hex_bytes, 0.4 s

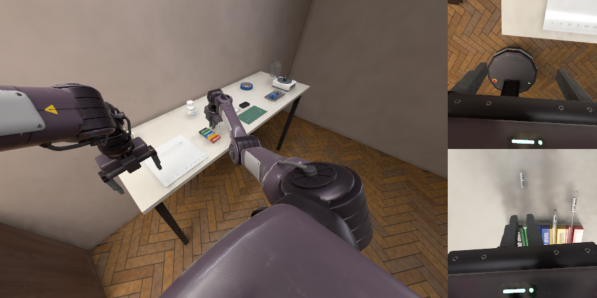R -68 549 719, -14 97 17, 67 22 -71, 13. L -256 392 256, 0 100 0, 70 0 72, 110. Camera 588, 0 72 69, 100 0 0

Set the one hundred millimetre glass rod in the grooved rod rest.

80681A8C4800800800E0A800800800800800800000
